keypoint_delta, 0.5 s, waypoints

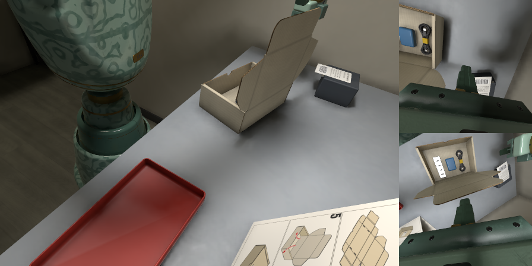R 216 112 525, 27 95 17, 67 -31 67, 0. L 347 283 751, 5 100 -5, 72 0 69, 0. Base. Camera 1263, 7 69 72, 99 -10 0

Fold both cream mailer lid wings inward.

R497524504 L500500500503500503497500496 B500500500
